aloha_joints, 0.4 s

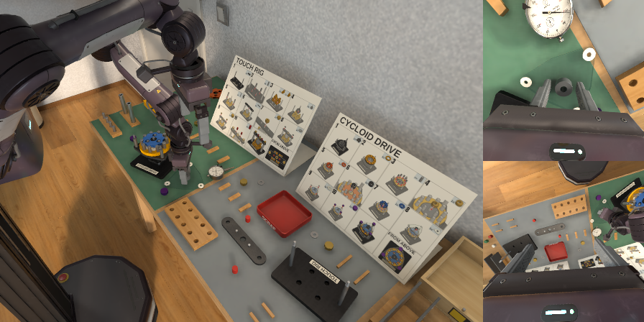R joints -31 146 46 95 -83 45 135, 485 -243 399, 0 0 -100, 0 100 0, 110. L joints 89 -2 -123 68 -59 11 -48, 501 -17 18, -1 0 -100, -51 -86 0, 46. Torso joints 781. Base. Camera 300 -854 869, 33 65 -68, 89 -45 0
[1.554, -0.028, -2.143, 1.193, -1.027, 0.188, -0.830, 0.42, -0.546, 2.552, 0.807, 1.663, -1.453, 0.782, 2.363, 1.00, 0.781, 0.000, 0.000, 0.000]

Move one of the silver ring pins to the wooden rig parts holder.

[1.594, -0.009, -2.119, 1.234, -1.054, 0.198, -0.818, 0.42, -0.546, 2.551, 0.808, 1.664, -1.453, 0.781, 2.364, 1.00, 0.781, 0.000, 0.000, 0.000]
